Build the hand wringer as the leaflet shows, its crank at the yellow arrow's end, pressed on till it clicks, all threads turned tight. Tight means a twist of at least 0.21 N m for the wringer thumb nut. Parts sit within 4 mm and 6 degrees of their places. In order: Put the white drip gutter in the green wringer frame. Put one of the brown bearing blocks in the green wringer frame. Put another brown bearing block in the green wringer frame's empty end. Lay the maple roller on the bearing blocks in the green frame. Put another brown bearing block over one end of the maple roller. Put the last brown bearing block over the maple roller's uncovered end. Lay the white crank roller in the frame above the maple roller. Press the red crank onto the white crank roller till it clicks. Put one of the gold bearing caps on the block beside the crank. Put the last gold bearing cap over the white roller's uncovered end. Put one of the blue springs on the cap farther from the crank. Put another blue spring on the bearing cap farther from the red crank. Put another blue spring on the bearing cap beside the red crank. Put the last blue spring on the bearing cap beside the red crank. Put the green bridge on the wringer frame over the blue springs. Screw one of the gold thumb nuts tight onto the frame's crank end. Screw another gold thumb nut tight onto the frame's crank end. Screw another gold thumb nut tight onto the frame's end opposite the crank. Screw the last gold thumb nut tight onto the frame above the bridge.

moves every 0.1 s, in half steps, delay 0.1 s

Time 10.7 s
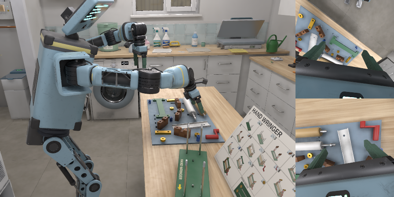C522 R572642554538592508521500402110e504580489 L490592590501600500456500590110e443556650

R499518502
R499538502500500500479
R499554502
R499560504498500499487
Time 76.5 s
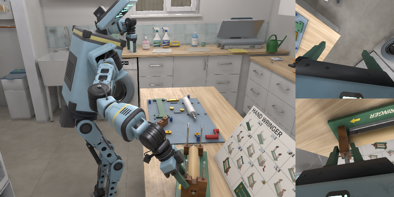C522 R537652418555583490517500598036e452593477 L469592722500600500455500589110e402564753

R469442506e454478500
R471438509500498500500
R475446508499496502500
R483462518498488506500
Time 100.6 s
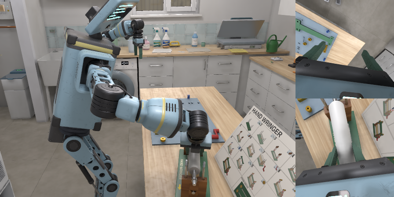C522 R549645452507588547599501484042e470575425 L484592665500600500467500594110e423563705

R500496500
hold
R499502502
R499506502
R501508502
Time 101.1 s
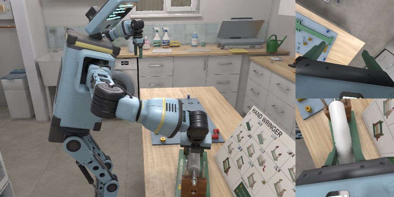C522 R549646452507588547599501484042e470575425 L484592665500600500467500594110e423563705

R502506501499500502500
R500508500
R498508499
R498508499
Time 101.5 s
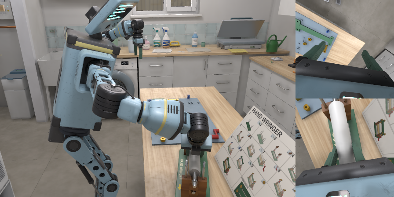C522 R549648452506588547599502484042e472575425 L485592665500600500467500594110e423563705

R500506500
R500506500
R500508500
R500508500
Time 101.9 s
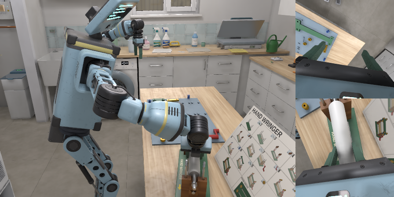C522 R549651452506588547599502484042e472576426 L484592665500600500467500594110e423563705

R500506500
hold
R499498498
R499498498498500499500
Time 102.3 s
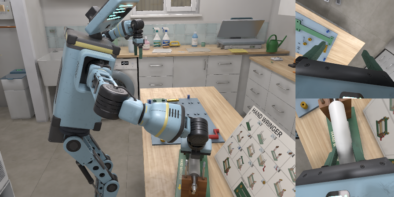C522 R549652452506588548599502484042e473576426 L484592665500600500467500594110e423563705

hold
hold
R500502500498500499513
hold
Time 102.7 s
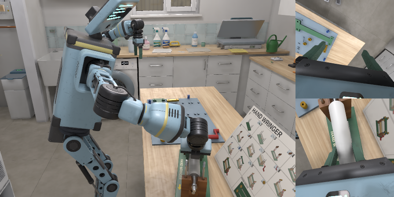C522 R549652452507588548599501484042e473576426 L484592665500600500467500594110e423563705

hold
hold
R500494500
R500478500
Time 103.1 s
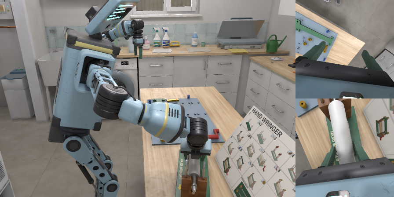C522 R549652452507588547599501484055e473576426 L484592665500600500467500594110e423563705

R500460500
R499448502
R504444507500502500500
R522454518499510502500
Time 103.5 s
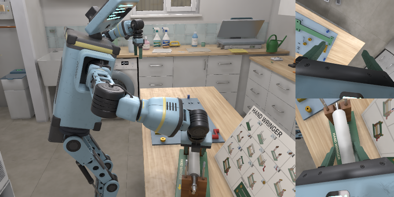C522 R549643453507588547599501483055e471575425 L484592665500600500467500594110e423563705

R543462532498516501497
R563458548495524503500
R575452560495530503496
R581452574493536502500
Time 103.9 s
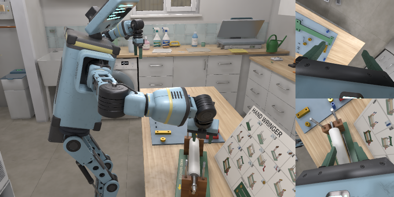C522 R559634460512589543595502469050e475575426 L484592665500600500467500594110e423563705

R581462584493542504500
R574482595492548506500e574508539
R565502603494550507496e575504545
R555518608494552509500e575504552
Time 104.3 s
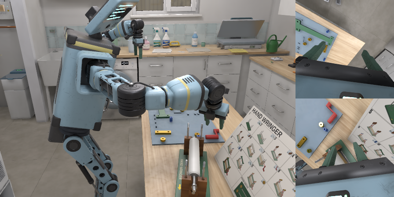C522 R578628482522593531577502437046e494577436 L484592665500600500467500594110e423563705

R545532608493554511497
R543538609494554509500
R541536609494552509500
R538540610494552509500
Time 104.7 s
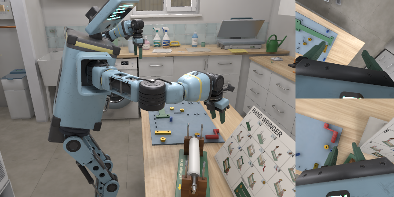C522 R586634503525595518551503414043e506579447 L484592665500600500467500594110e423563705

R539540608494552509496
R537538606494552509500
R535540599494548509500
R527550576496538507500
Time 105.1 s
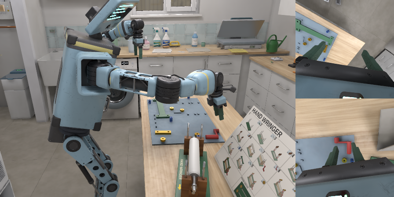C522 R594643526523597504515500401039e522582470 L484592665500600500467500594110e423563705

R516560548497524503500
R509554521499512502500
R503540505500504500500
R501520498
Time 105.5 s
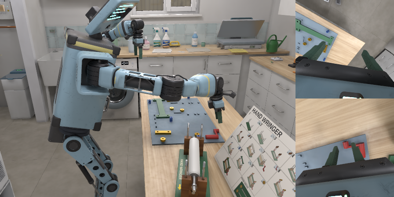C522 R597654536520598498499498400039e528587487 L484592665500600500467500594110e423563705

hold
hold
R500500500
R500504500
R500518500
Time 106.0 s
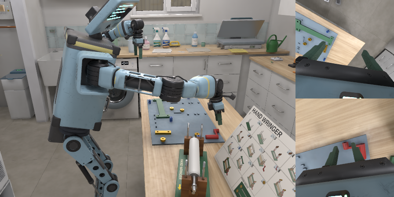C522 R597656536520598498500498400039e527589488 L484592665500600500467500594110e423563705

R499532502502500499500
R499540502
R500542500
R500540500
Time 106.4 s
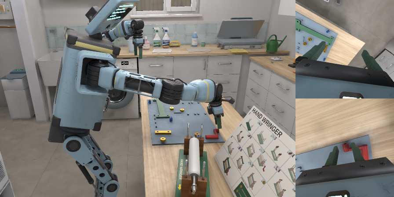C522 R597663536521598499500499400039e527591488 L484592665500600500467500594110e423563705

R502534501
R500530500
R500526500e499506510
R500514500
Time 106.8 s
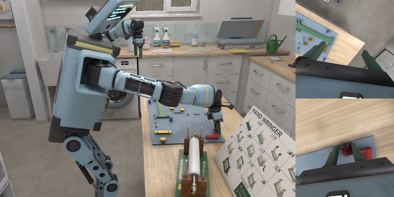C522 R597670536521598499500499400039e527595490 L484592665500600500467500594110e423563705

R500504500
hold
hold
R500498500500502500461
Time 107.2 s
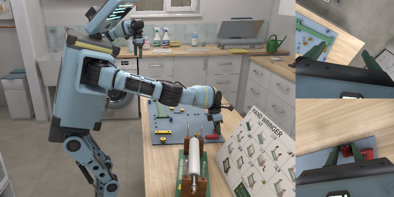C522 R597671536521598499500499400039e527595491 L484592665500600500467500594110e423563705

hold
R500500500500500500500
hold
hold
hold
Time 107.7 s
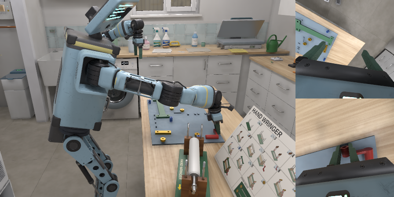C522 R597671536521598499499499400023e527595491 L484592665500600500467500594110e423563705

R500482500
R501458498
R496432491500498500500
R489418478500492500500
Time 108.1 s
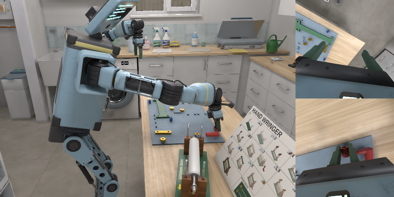C522 R597665535521598499499499400023e527593490 L484592665500600500467500594110e423563705

R479416449500484500500
R466426420499476502500
R457440401501472502500
R454448396501470502500
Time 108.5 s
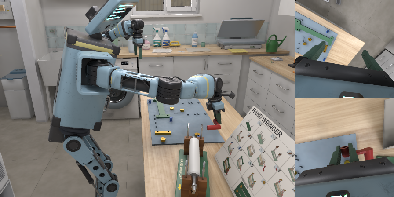C522 R592649523521598502513499401023e524585474 L484592665500600500467500594110e423563705

R454450394499468502500
R454450394499466502500
R454452394500468500500
R454452394500468500500
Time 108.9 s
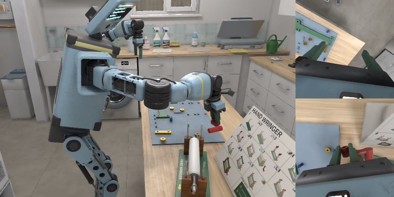C522 R582638500520598507536500407023e511580452 L484592665500600500467500594110e423563705

R455450392499468502500
R455450392499468502500
R454452394500468500500
R454450394500468500500
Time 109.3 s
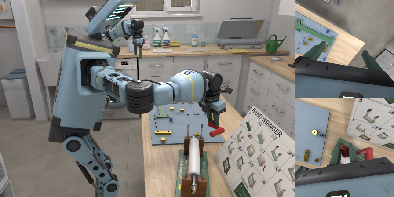C522 R573627477517598511557500418023e496577437 L484592665500600500467500594110e423563705

R454450394499468502500
R454452394499468502500
R453458392500468500500
R453468392500468500500
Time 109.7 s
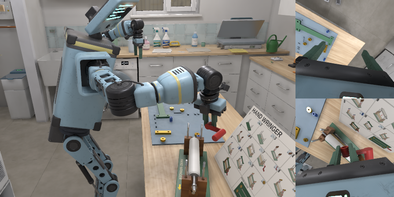C522 R563617454513598516575501434023e482575429 L484592665500600500467500594110e423563705

R451484389500466500500
R452504387498466499500e462504486
R453530390498468499500e468510487
R456550395498468499500
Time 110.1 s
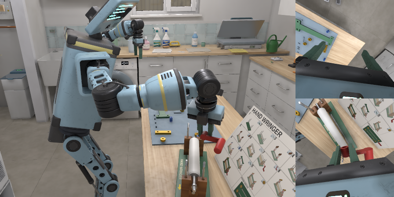C522 R552615430509598519589501454023e472574426 L484592665500600500467500594110e423563705

R458564402498470499500
R461576408498474501500
R464584418498476499500
R470590428498478499500
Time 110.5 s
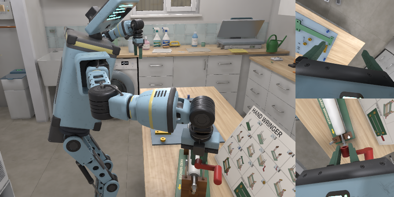C522 R543629409504598520596502474023e468575424 L484592665500600500467500594110e423563705

R481588449498486499500
R491580473498492499500
R497562489
R499542498
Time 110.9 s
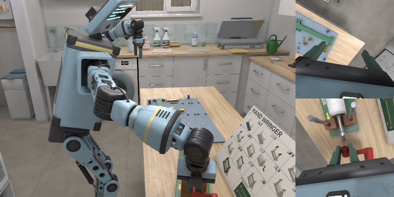C522 R540648400502598520599502483023e472577426 L484592665500600500467500594110e423563705

R500522500
hold
hold
hold
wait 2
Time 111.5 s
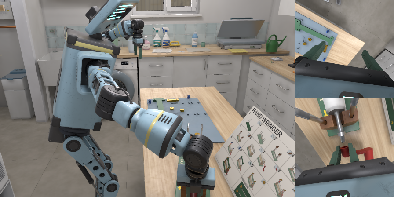C522 R540652400502598520599501483023e474577426 L484592665500600500467500594110e423563705

R501498504
R502498509
R503496511
R503496511
R503498511501502498500
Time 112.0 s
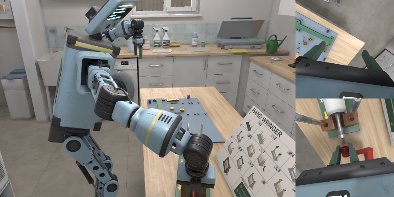C522 R540651402502598520599501483023e473577426 L484592665500600500467500594110e423563705

R503500511
R503500511500500500500
R501500511
R501500513
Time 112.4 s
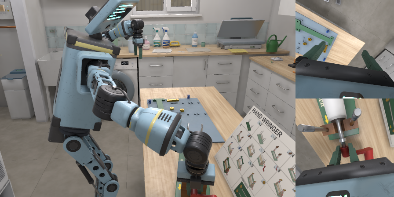C522 R541651404503598520598501482023e472577426 L484592665500600500467500594110e423563705

hold
R501498502
hold
hold
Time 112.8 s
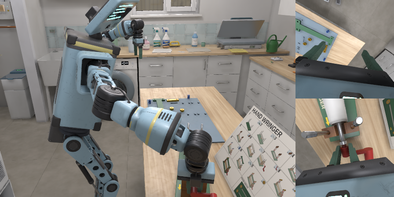C522 R541651405503598520598501483023e472577425 L484592665500600500467500594110e423563705

hold
R501500511
R503500519
R504500522
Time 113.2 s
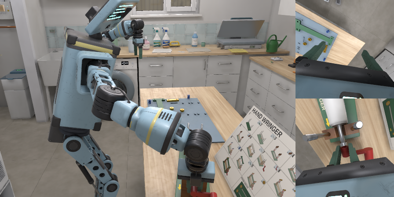C522 R541651407503598520598501483023e471577425 L484592665500600500467500594110e423563705

R504500524
R504500524
R507498529
R509498529
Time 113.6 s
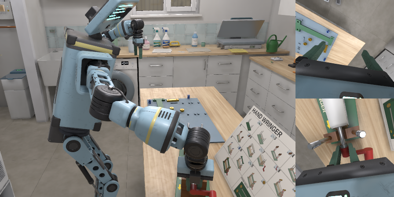C522 R541651408503598518598501482023e470576425 L484591664500600500467500595110e423563705

R509498527
hold
hold
R506498514
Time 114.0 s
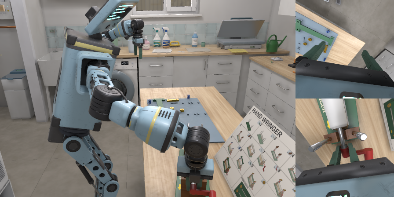C522 R541652409502598518598501482023e469576425 L484591664500600500467500595110e423563705

R504498501
R501498490
R499498481
R496498482
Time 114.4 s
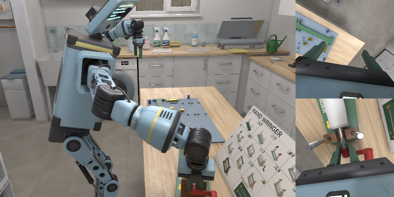C522 R542652408502598520599501483023e471576425 L484592665500600500467500594110e423563705

hold
hold
hold
R498498499
R499498504
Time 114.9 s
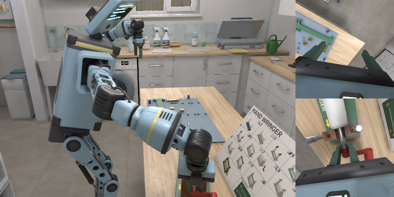C522 R541652407503598520599501483023e472576425 L484592665500600500467500594110e423563705

R500498506
R502498509
hold
R501498504500500500519
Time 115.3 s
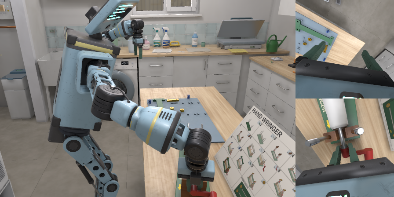C522 R541652408503598520598501483023e471576425 L484592665500600500467500594110e423563705

hold
hold
hold
R501498498
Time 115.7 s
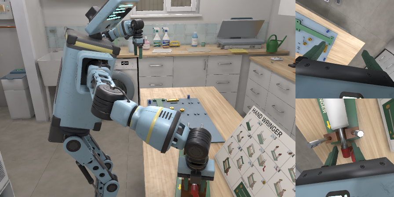C522 R541651408503598520598501483042e471576425 L484592665500600500467500594110e423563705

R499484496
R498464493e489502495
R496444491e486502496
R497430489e488498497
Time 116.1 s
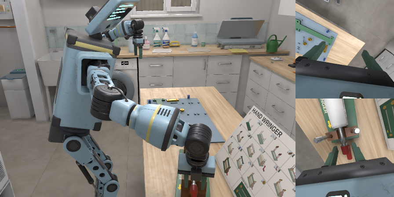C522 R541646407503598520598501483042e470576425 L484592665500600500467500594110e423563705

R497418495e490496497
R498412506500502500500
R495428532499510502500
R494446561498520501500
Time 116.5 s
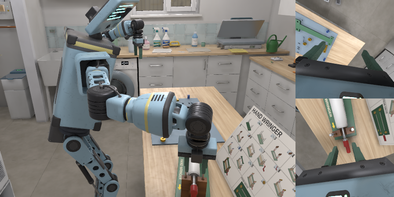C522 R541628407504598520598500481042e467576424 L484592665500600500467500594110e423563705

R495462588497528503500
R492472606497532503500e464502494
R491484616497536503500e476504496
R490494620497538503500e484502498
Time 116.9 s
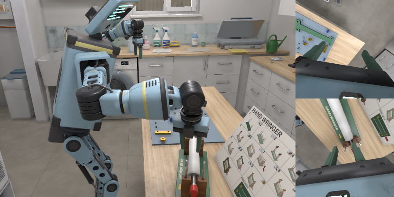C522 R539620427506599515592501460042e460575423 L484592665500600500467500594110e423563705

R492508620497538503500e498498499
R490522620498536506500e512498501
R490532620498536506500e526496505
R489540615498536506497e532502505
